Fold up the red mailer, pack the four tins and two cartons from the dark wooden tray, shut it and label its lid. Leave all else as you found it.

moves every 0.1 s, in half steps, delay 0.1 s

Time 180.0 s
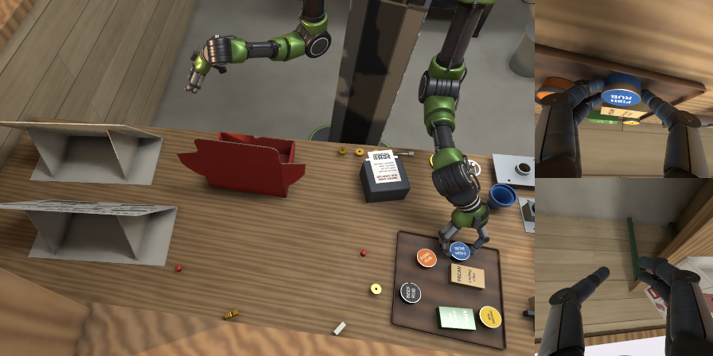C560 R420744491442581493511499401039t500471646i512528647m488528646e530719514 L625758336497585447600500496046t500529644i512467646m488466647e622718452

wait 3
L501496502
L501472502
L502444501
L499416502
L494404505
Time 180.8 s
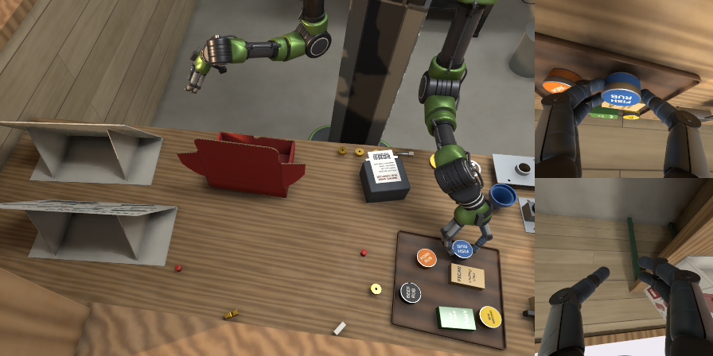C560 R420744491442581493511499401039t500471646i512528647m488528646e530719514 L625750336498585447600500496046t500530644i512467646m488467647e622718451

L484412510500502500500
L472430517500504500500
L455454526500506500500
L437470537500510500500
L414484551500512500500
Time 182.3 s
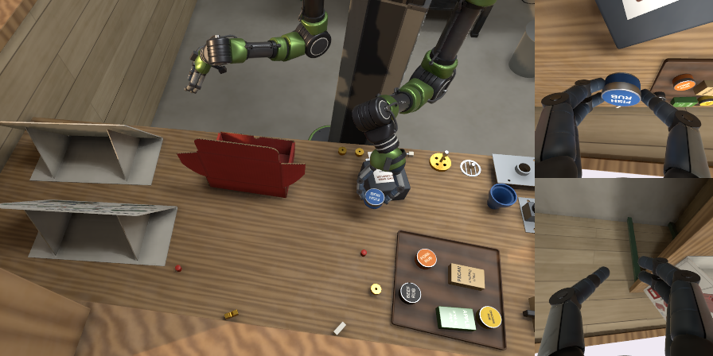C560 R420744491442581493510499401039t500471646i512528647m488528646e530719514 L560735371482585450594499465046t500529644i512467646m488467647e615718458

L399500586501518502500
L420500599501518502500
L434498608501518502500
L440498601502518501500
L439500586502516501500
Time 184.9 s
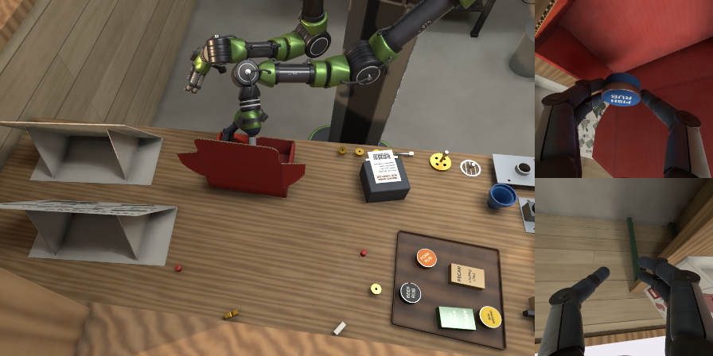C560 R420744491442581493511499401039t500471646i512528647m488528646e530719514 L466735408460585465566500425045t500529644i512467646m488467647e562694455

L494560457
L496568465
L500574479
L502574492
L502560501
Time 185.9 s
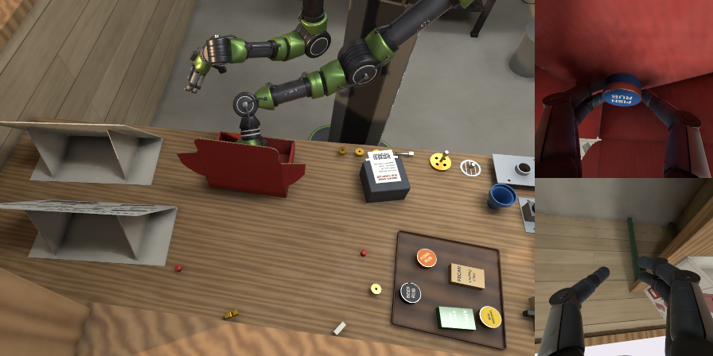C560 R420744491442581493511499401039t500471646i512528647m488528646e530719514 L465758400460585465566500425045t500530645i512468646m488467647e558690451

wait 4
L504496501
hold
hold
hold
Lt500488497i500508498m500513497
Lt500501500i500501500m500501500
Lt500501500i500499500m500499500
Lt500502500i500497500m500497500
Lt500503500i500496500m500496500
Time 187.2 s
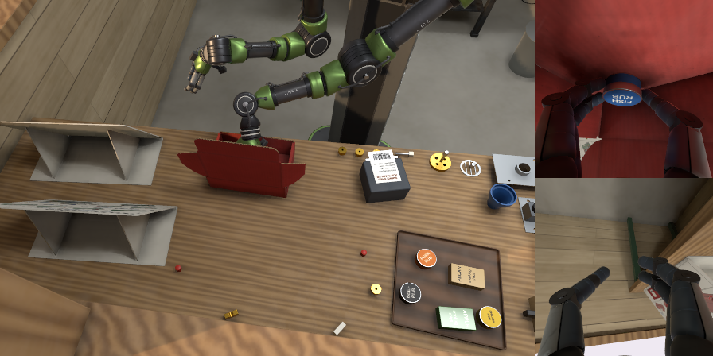C560 R420744491442581493511499401039t500471646i512528647m488528646e530719514 L465758400460585465566500425050t500533645i512466646m488465647e558690451

Li500496500
Lt500504500i500498500
hold
L502484501m500501500
L502458501m500501500
L504432507i500500501
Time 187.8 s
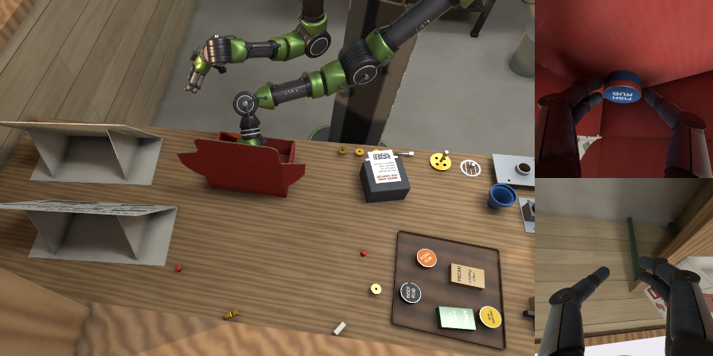C560 R420744491442581493511499401039t500471646i512528647m488528646e530719514 L465755400460585465566500425057t500537645i512463646m488463647e558690451

L507416519
L512416531
L516422536
L528440533500502500500
L539456522500504500500
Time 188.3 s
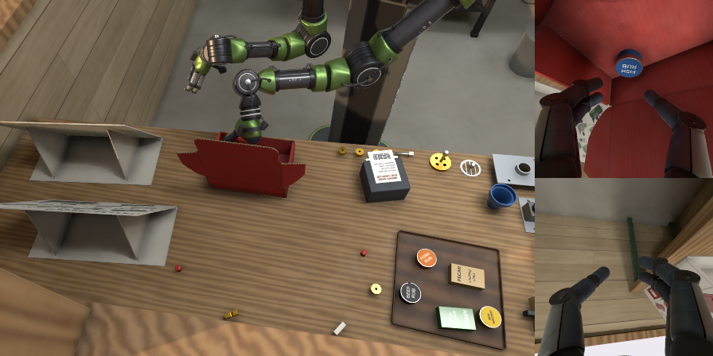C560 R420744491442581493511499401039t500471646i512528647m488528646e530719514 L467738406460585465566500425057t500537645i512463647m488463647e563695454

L562476510500506500500
L586488499500506500500
L614496490500508500500
L634498486500510500500
L649500484500512500500
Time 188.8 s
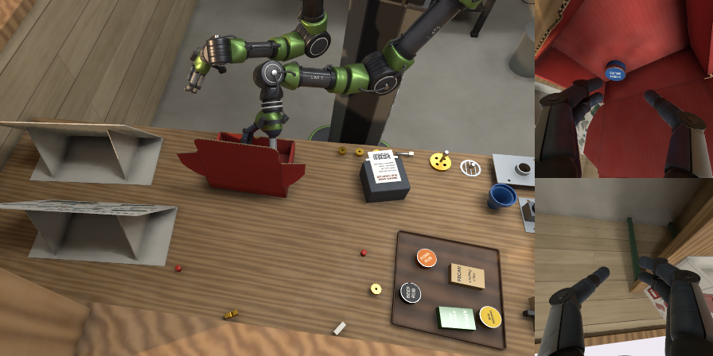C560 R420744491442581493511499401039t500471646i512528647m488528646e530719514 L487735406458585468561500421057t500537645i512463647m488463647e582708456

L653500484500512500500
L655500484498512499500
L653498484498512499500
L643498485498512499500
L625498481500512500500
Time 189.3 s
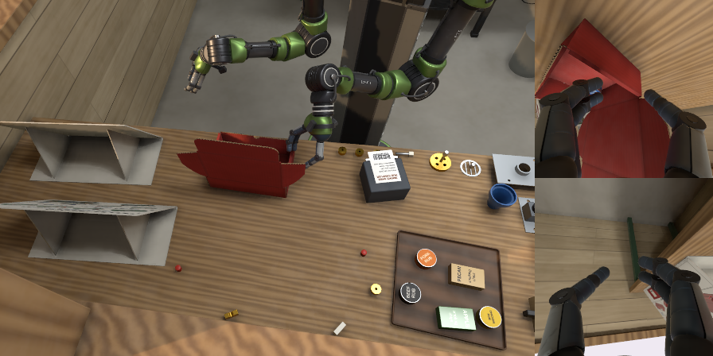C560 R420744491442581493511499401039t500471646i512528647m488528646e530719514 L521734403455585472553500415057t500537645i512463647m488463647e613718461

L603500470500510500500
L585502455500508500500
L573502430500508500500
L569502404498510499500
L571502383498512499500
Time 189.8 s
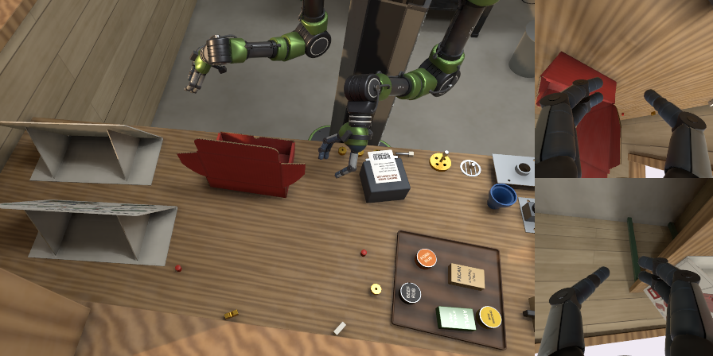C560 R420744491442581493511499401039t500471646i512528647m488528646e530719514 L541735391453585476546501411057t500537645i512463647m488463647e625719466

L572502371498512499500
L574502366498512499500
L575502364498512499500
L573502363498512499500
L573502363498512499500
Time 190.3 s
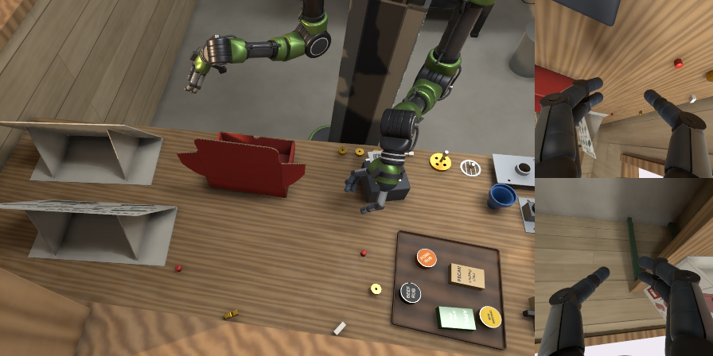C560 R420744491442581493511499401039t500471646i512528647m488528646e530719514 L557736361451585481536501407057t500537645i512463647m488463647e620718458

L573502363498512499500
L575502364498512499500
L575500364498512499500
L575500364500512500500
L568500370500512500500
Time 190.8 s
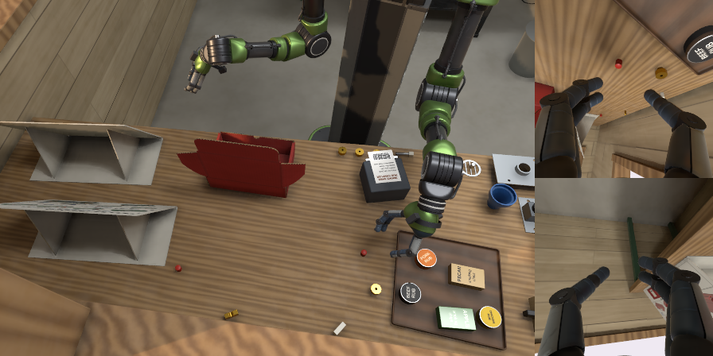C560 R420744491442581493511499401039t500471646i512528647m488528646e530719514 L574737330449585486527500404057t500537645i512463647m488463647e617714435

L562500383498510499500
L552502405498508499500
L540506431498506499500
L526518456
L513534477
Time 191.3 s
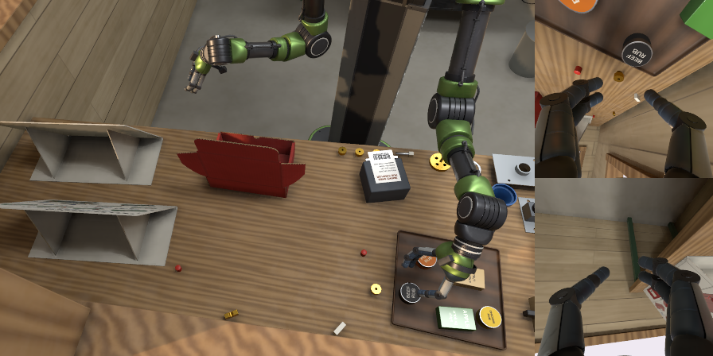C560 R420744491442581493511499401039t500471646i512528647m488528646e530719514 L585739309448585490520500402057t500537645i512463647m488463647e619706418

L505536491
hold
hold
hold
L499500502
hold
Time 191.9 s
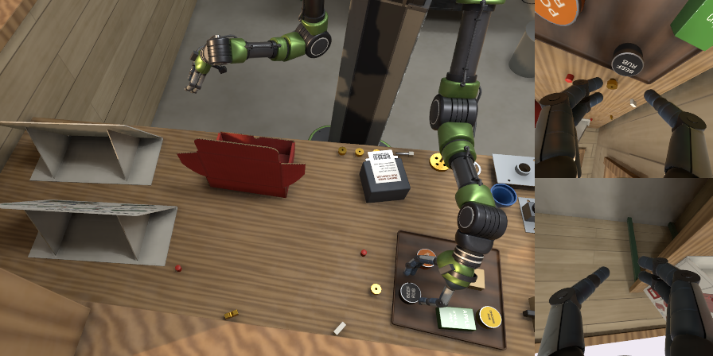C560 R420744491442581493511499401039t500471646i512528647m488528646e530719514 L586743308448585489521500402057t500537645i512463647m488463647e620705417

hold
L504520501t500505501i500496500m500496500
L506544502
L506556502
L504554501
L502548501
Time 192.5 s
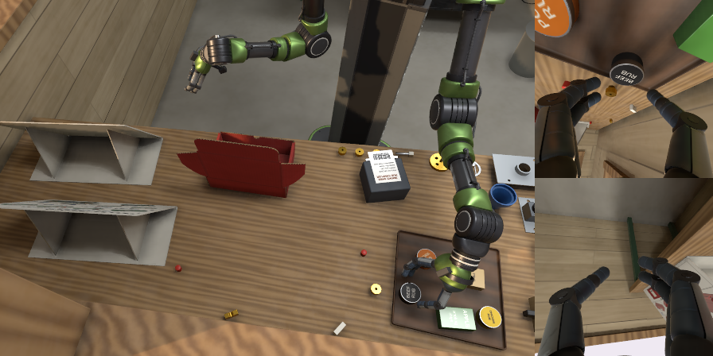C560 R420744491442581493511499401039t500471646i512528647m488528646e530719514 L586751308448585489520500402065t500542646i512460647m488460647e620705417

L502542501
L502526501
hold
hold
hold
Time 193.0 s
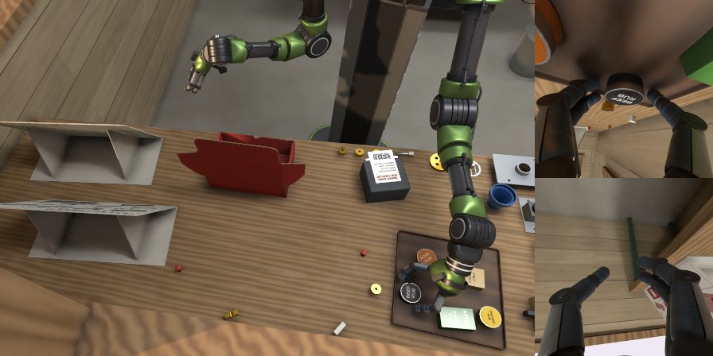C560 R420744491442581493511499401039t500471646i512528647m488528646e530719514 L586758308448585489521500402065t500542646i512459647m488460647e620705417

Lt500495500i500505500m500505500
hold
Lm500505500
Lt500495500i500505500m500505500
Lt500495500i500505500m500505500
Lt500494500i500505500m500505500
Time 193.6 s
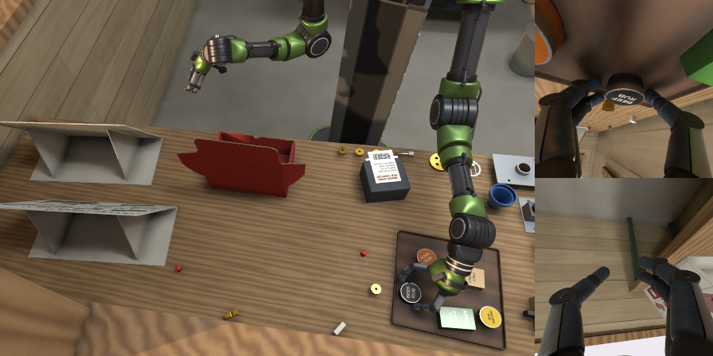C560 R420744491442581493511499401039t500471646i512528647m488528646e530719514 L586758308448585489521500402054t500536646i512463647m488466647e620705417

Lt500494500i500505500m500506500
Lt500500499i500505500m500501500
Li500505499
Li500506499
Li500505500
Li500500501m500502499
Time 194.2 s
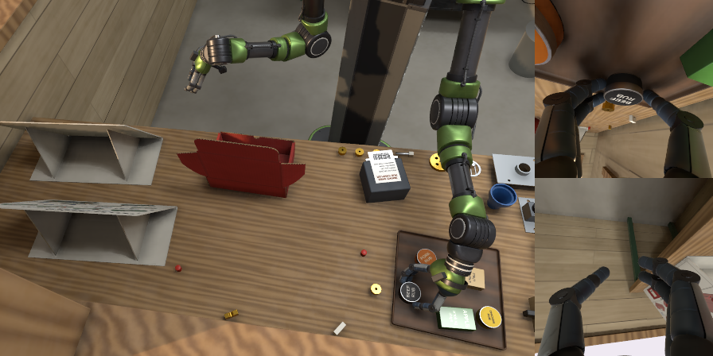C560 R420744491442581493511499401039t500471646i512528647m488528646e530719514 L586758308448585489521500402050t500535645i512469646m488467647e620705417

Lt500489498i500506499m500509498
Lt500480495i500514497m500515496
L501484502t500474492i500519495m500520495
L501458502t500476493i500519495
L499428502t500476493i500521495m500522495
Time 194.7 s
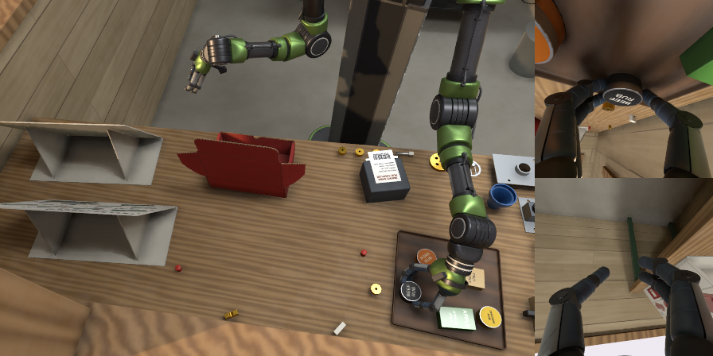C560 R420744491442581493511499401039t500471646i512528647m488528646e530719514 L586755308448585489521500402045t500531644i512469647m488469646e620705417

L499406504i500521494
L494406513
L489418524500498500500
L479442542500496500500
L470462558500492500500
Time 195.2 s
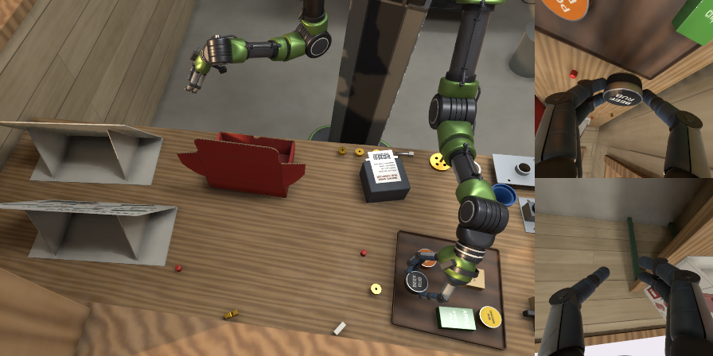C560 R420744491442581493511499401039t500471646i512528647m488528646e530719514 L584737311449585488522500402045t500531644i512470646m488469647e619707420

L459478582502490501500
L447488605502486501500
L436494623500484500500
L431498632499482502500
L430498636499482502500
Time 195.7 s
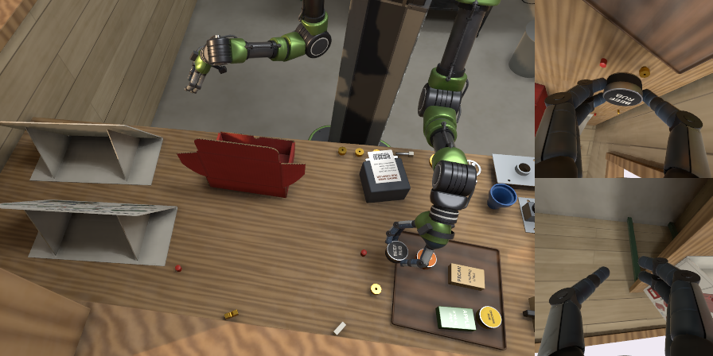C560 R420744491442581493510499401039t500471646i512528647m488528646e530719514 L572735334450585482533499406045t500531644i512470646m488469647e617715439

L429500637502482501500
L429500637502484501500
L429500637502482501500
L429500637500482500500
L429500637500482500500
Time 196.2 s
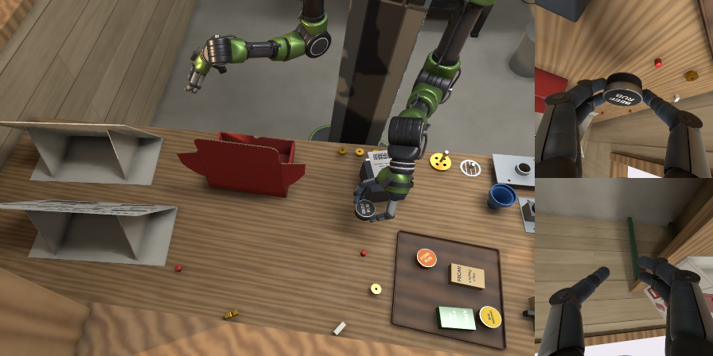C560 R420744491442581493510499401039t500471646i512528647m488528646e530719514 L555735365453585475546499411045t500531644i512470646m488469647e620719460

L430500636502484501500
L430500636502484501500
L433500626502484501500
L439500613502486501500
L444500590502488501500
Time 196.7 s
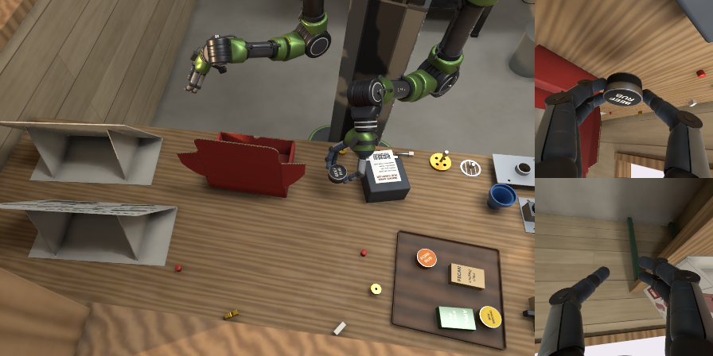C560 R420744491442581493511499401039t500471646i512528647m488528646e530719514 L540734393457585469558499419045t500531644i512470646m488469647e623719465

L443500564502490501500
L430500539502490501500
L410500523502488501500
L385500515502486501500
L366498514502484501500
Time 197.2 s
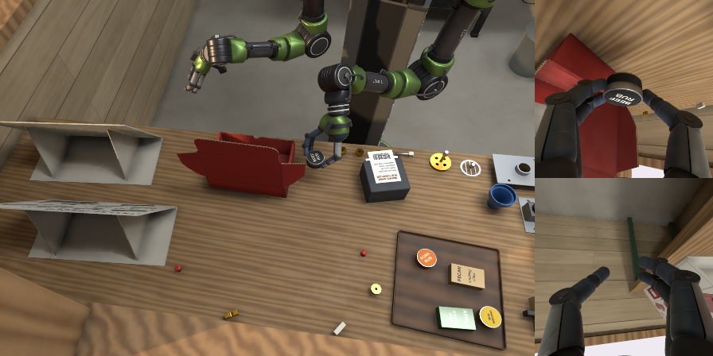C560 R420744491442581493511499401039t500471646i512528647m488528646e530719514 L522735402460585465566500425045t500531644i512470646m488469647e609718461

L358496514500484500500
L358496514500484500500
L373496512500484500500
L397496511502488501500
L431496506502492501500
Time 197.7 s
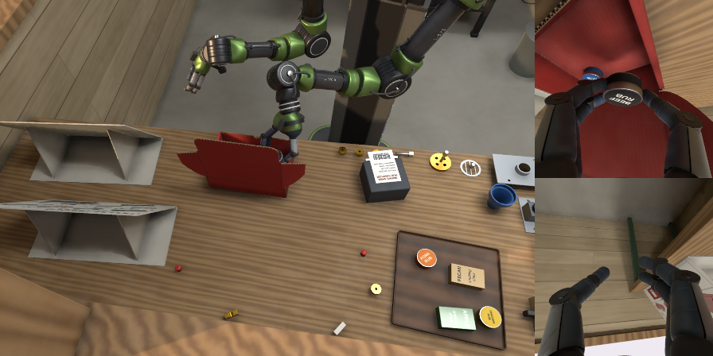C560 R420744491442581493510499401039t500471646i512528647m488528646e530719514 L491735404465585460575499434045t500531644i512470646m488469647e580707456

L465496504
L489498503499498502500
hold
hold
hold
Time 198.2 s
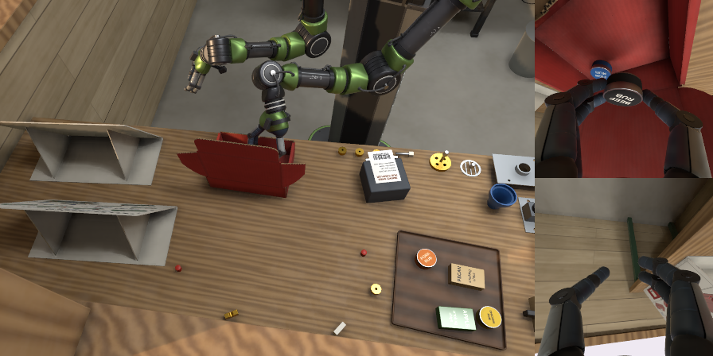C560 R420744491442581493511499401039t500471646i512528647m488528646e530719514 L486735405466585459576500435045t500531644i512470646m488469647e575704456

L499518481
L495540463
L495562455
L496570463
L500576479
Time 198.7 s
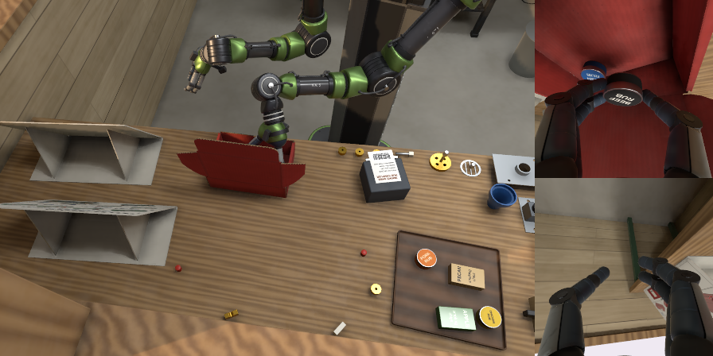C560 R420744491442581493511499401039t500471646i512528647m488528646e530719514 L485744398466585460576500435045t500531644i512470646m488469647e575704453

L502574492
L504562499
L504544501
L502524501
hold
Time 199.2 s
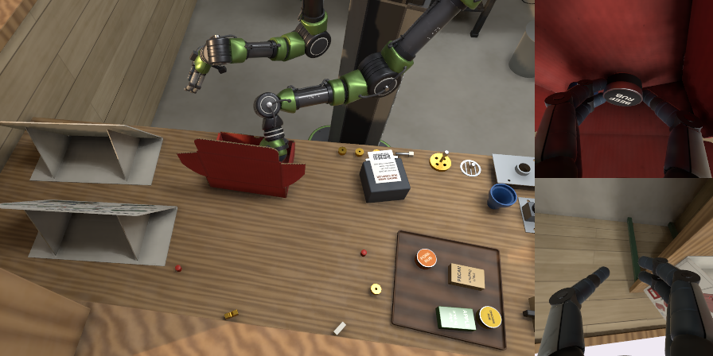C560 R420744491442581493511499401039t500471646i512528647m488528646e530719514 L485757397466585460576500435045t500531644i512470646m488469647e574703453

hold
L504498501
hold
Lt500482496i500516496m500517496
Lt500494499i500505499m500506499
Lt500501500i500499500m500499500
Lt500502500i500498500m500498500
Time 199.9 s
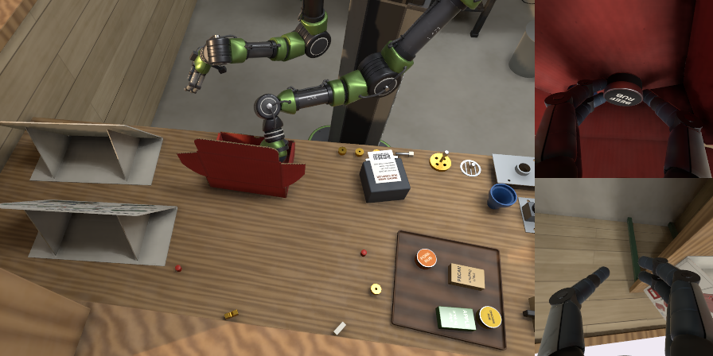C560 R420744491442581493511499401039t500471646i512528647m488528646e530719514 L485758397465585460576500435048t500533645i512469647m488468647e574703453

Lt500503500i500497500m500497500
Lt500503500i500496500m500496500
hold
Li500497500
L502494501
L502472501t500501501
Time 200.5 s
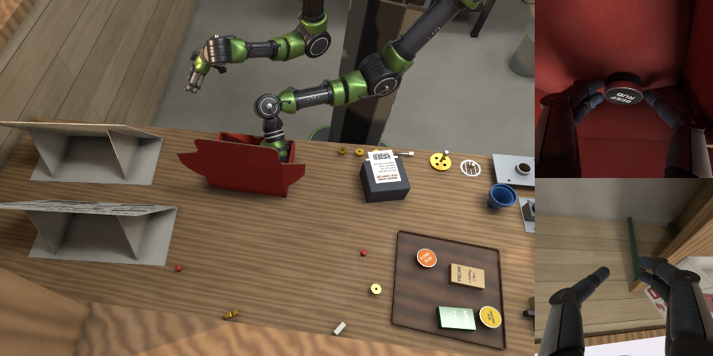C560 R420744491442581493511499401039t500471646i512528647m488528646e530719514 L485757397466585460576500435056t500537645i512464646m488464647e574703453

L503444503
L505422512
L508414523
L513420533
L518430537
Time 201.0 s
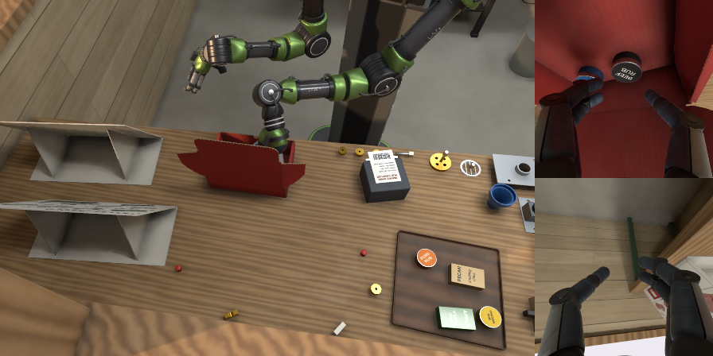C560 R420744491442581493511499401039t500471646i512528647m488528646e530719514 L486742400465585460576500435057t500538646i512464646m488464647e576704454

L533448531
L549464519
L574482505
L596492493
L623498487
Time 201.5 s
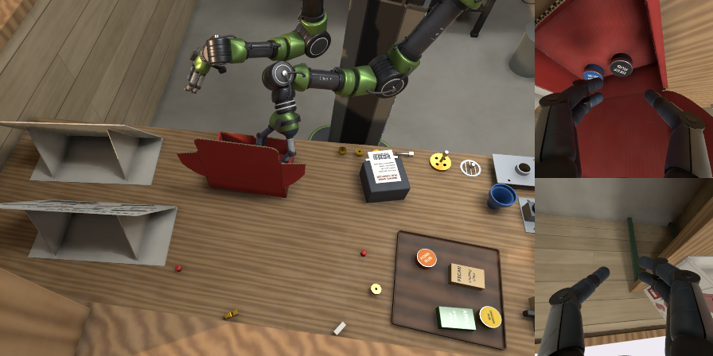C560 R420744491442581493511499401039t500471646i512528647m488528646e530719514 L498735403465585460576500435057t500538646i512464646m488464647e586710457

L640498486500500500500
L648498486
L646500486
L632500484
L611500477501496498500
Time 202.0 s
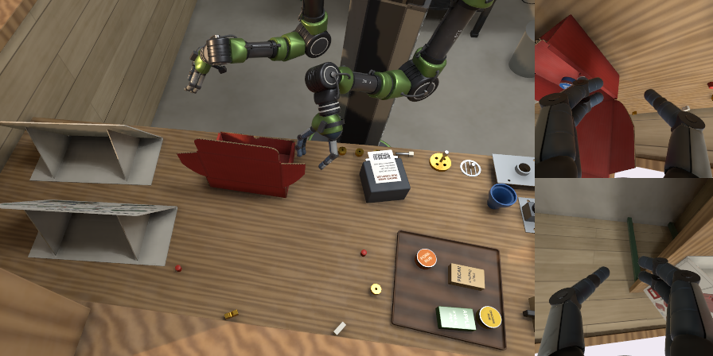C560 R420744491442581493511499401039t500471646i512528647m488528646e530719514 L529735400465585460576501435057t500538646i512464646m488464647e612718461

L589498462503494497500
L574500443504490495500
L567498418506484495500
L569500397506478493500
L578500386509476492500
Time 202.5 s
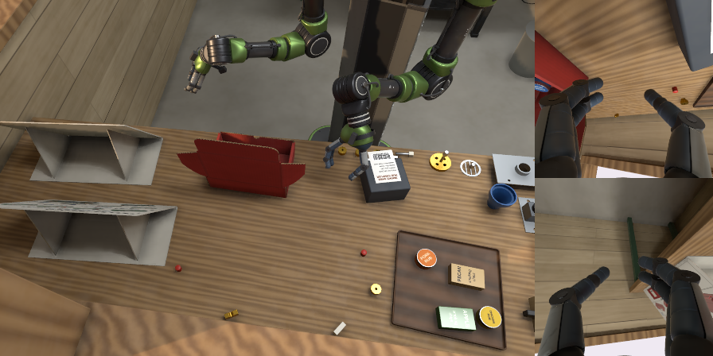C560 R420744491442581493511499401039t500471646i512528647m488528646e530719514 L547735386471587461581501442057t500538646i512464646m488464647e617718461

L588500382511474493500
L599502386511474493500
L608502391511474493500
L611504394511474493500
L613504396511474493500
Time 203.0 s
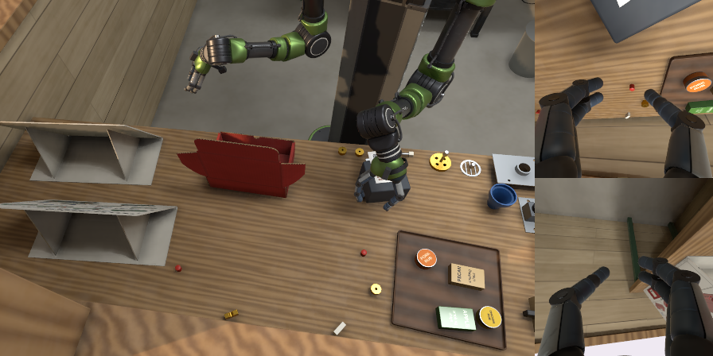C560 R420744491442581493511499401039t500471646i512528647m488528646e530719514 L570736360483592465591501459057t500538646i512464646m488464647e613717450

L613504396510474495500
L610502398512474495500
L602502403510476495500
L590502416510480495500
L570506435507484496500
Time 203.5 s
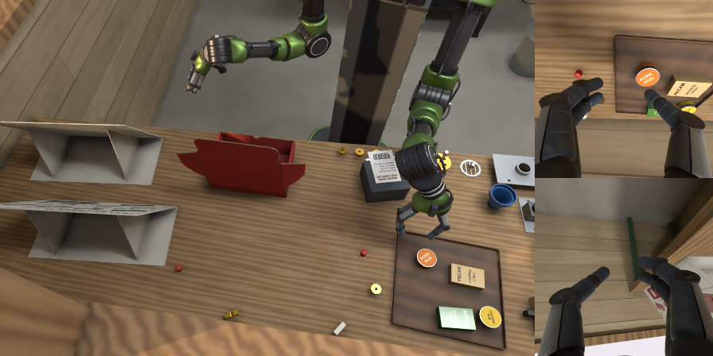C560 R420744491442581493511499401039t500471646i512528647m488528646e530719514 L594737338492595471597501476057t500538646i512464646m488464647e612713434

L551512455505488497500
L530526476
L516538488
L505532497
hold
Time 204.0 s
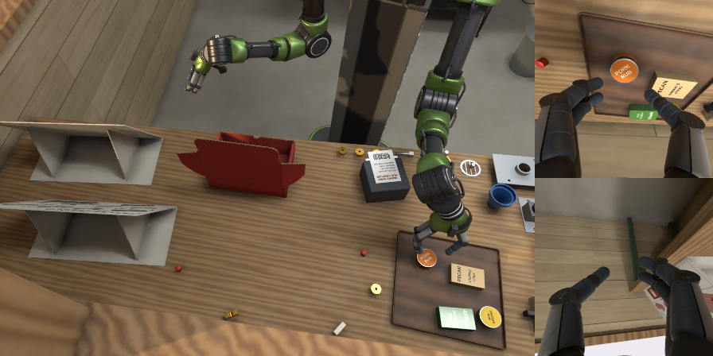C560 R420744491442581493511499401039t500471646i512528647m488528646e530719514 L601743332495596473598500481057t500538646i512464646m488464647e613711430

hold
L501500502500498500500
hold
hold
L500520500500506500500t500504500i500496500m500496500
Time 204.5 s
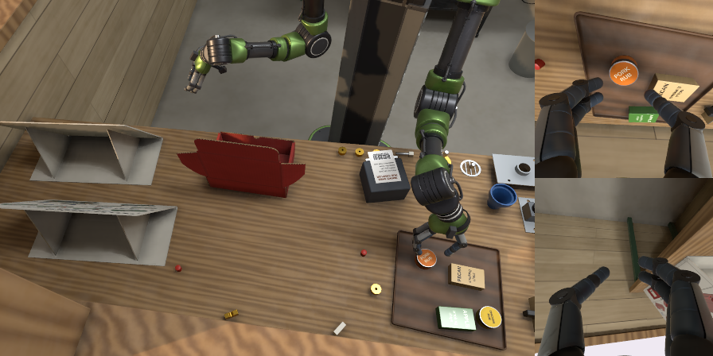C560 R420744491442581493511499401039t500471646i512528647m488528646e530719514 L601744332495596473598500482057t500538646i512464646m488464647e613711430

L500542500500512500500i500495500
L500556500500512500500t500504500i500496500m500496500
L500554500500508500500
L502548501
L501542502
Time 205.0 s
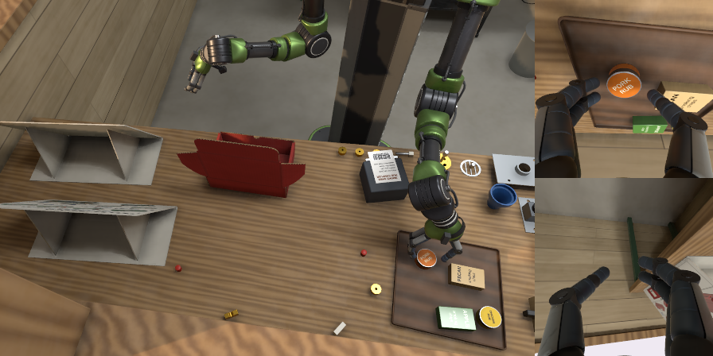C560 R420744491442581493511499401039t500471646i512528647m488528646e530719514 L601754331494596474597500476065t500542646i512459646m488459647e614712432

L501526502
L501512502
hold
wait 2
Lt500495500i500505500m500505500
hold
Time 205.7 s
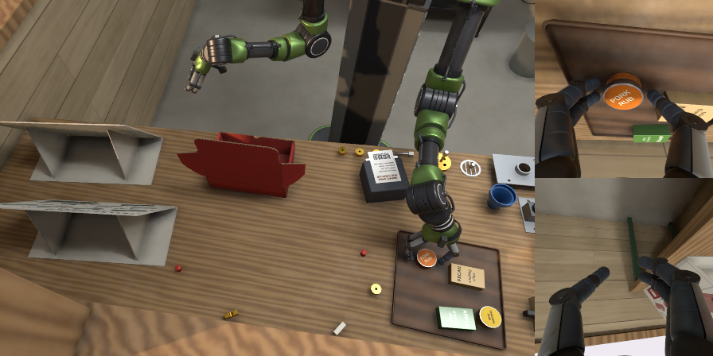C560 R420744491442581493511499401039t500471646i512528647m488528646e530719514 L601758332493596474597500476065t500542646i512459646m488459647e614712433

Lt500495500i500505500m500505500
Lt500495500i500505500m500505500
Lt500495500i500505500m500505500
Lt500495500i500505500m500505500
Lt500495500i500505500m500506500
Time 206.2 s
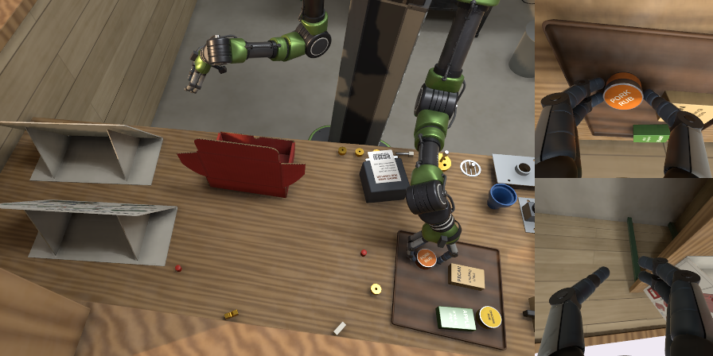C560 R420744491442581493511499401039t500471646i512528647m488528646e530719514 L601758332493596474597500476050t500534646i512467647m488467647e614712433

Lt500500499i500505500m500501500
Lt500494499m500505499
Lt500484496i500510498m500512497
Lt500475492i500516495m500518495
Lt500474491i500519494m500520494
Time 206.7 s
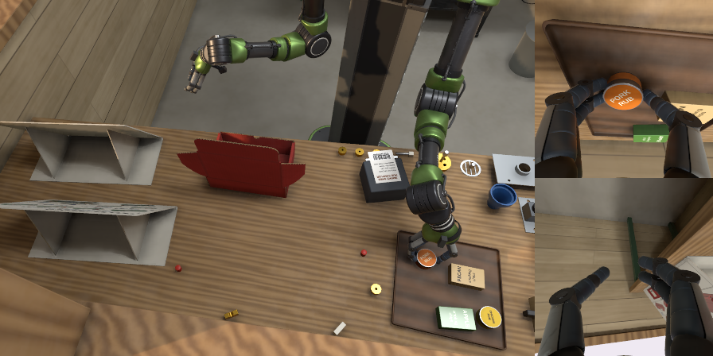C560 R420744491442581493511499401039t500471646i512528647m488528646e530719514 L601758331493596474597500476046t500531645i512469647m488468647e614712433

Li500520494m500521494
Lm500522494
L501482502
L501456502
L499426502498502501500
L497406503
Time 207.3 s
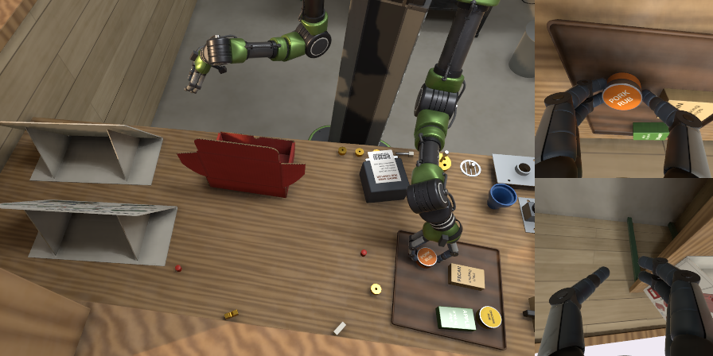C560 R420744491442581493511499401039t500471646i512528647m488528646e530719514 L601753332493596473597500476045t500531644i512469646m488468647e614712432

L491406510500504500500
L482420520500506500500
L467444534502512501500
L451464550500518500500
L432480567500524500500
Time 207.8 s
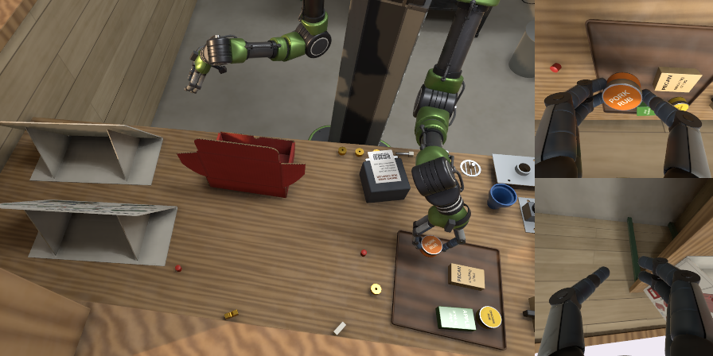C560 R420744491442581493511499401039t500471646i512528647m488528646e530719514 L596736335491596473595500470045t500531644i512469646m488468647e612712433

L413492587500532500500
L399496599500536500500
L392498607500538500500
L388498608502540501500
L388500608502540501500
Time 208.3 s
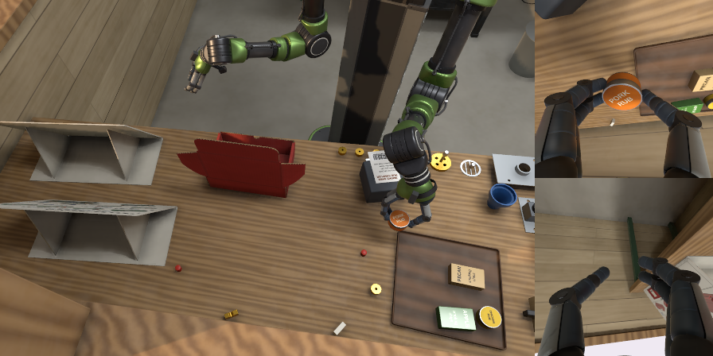C560 R420744491442581493510499401039t500471646i512528647m488528646e530719514 L575734356486596476585499447045t500531644i512469646m488468647e611716446

L390500609502540501500
L395500612501540502500
L404500617501540502500
L417500623501538502500
L431498619502536501500
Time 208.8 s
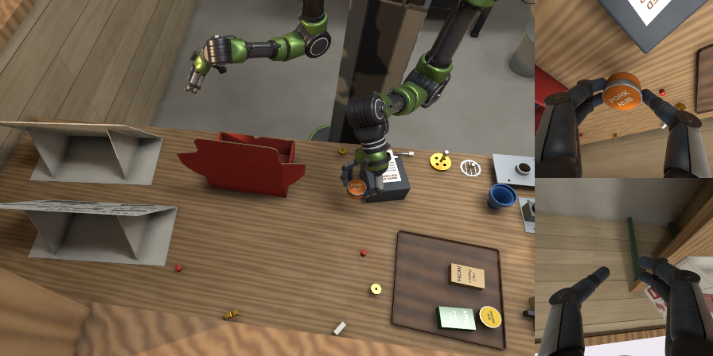C560 R420744491442581493511499401039t500471646i512528647m488528646e530719514 L550735381479596482565499424045t500531644i512469646m488468647e611717455

L442498604502530501500
L441500578502520501500
L431500554
L409500537499502502500
L386498532499496502500
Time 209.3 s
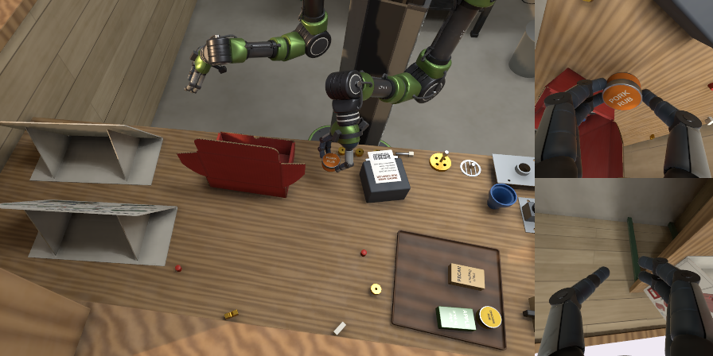C560 R420744491442581493511499401039t500471646i512528647m488528646e530719514 L535735400477596486551500414045t500531644i512469646m488468647e607717457

L365498532499494502500
L354496533502492501500
L350498534502492501500
L350496534502492501500
L352496533499492502500t500477493i500521494
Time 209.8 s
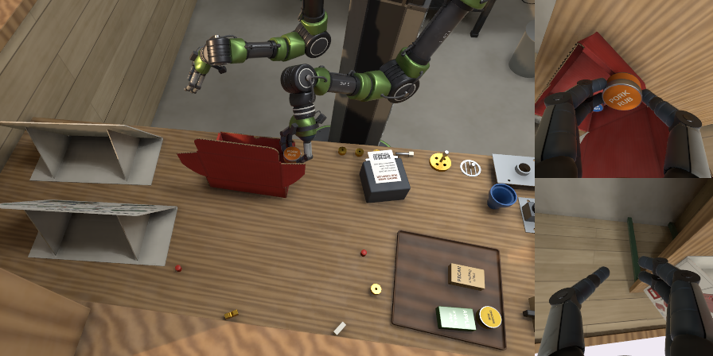C560 R420744491442581493510499401039t500471646i512528647m488528646e530719514 L503735406478596485555500417045t500531644i512469646m488468647e581707453

L357496532499492502500
L372496530499492502500
L394496525
L428496518501496502500
L464498508
